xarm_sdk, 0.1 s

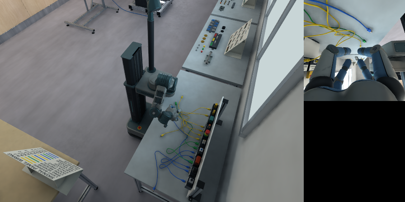R 331 -229 152, 10 73 -68, -64 57 51, 34, tips 0 -26 158, 26 0 158, 0 26 157, -26 0 157. Base. Camera 497 -1027 1385, -25 54 -81, 91 41 -1
arm.set_servo_cartesian([330.6, -229.2, 152.1, 142.9, 31.5, -153.2])
arm.set_gripper_position(179)
arm.move_thumb(0.0, -26.5, 157.6)
arm.move_index(25.9, 0.0, 157.6)
arm.move_middle(0.0, 26.4, 157.3)
arm.move_ring(-26.5, 0.0, 157.5)
base.move(0.0, 0.0, 0.0)

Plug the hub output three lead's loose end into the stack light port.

arm.set_servo_cartesian([320.7, -219.6, 143.8, 143.8, 30.8, -143.6])
arm.set_gripper_position(180)
arm.move_thumb(0.0, -26.9, 157.8)
arm.move_index(26.7, 0.0, 157.1)
arm.move_middle(0.0, 26.9, 157.7)
arm.move_ring(-26.8, 0.0, 157.4)
base.move(0.1, 0.0, 0.0)
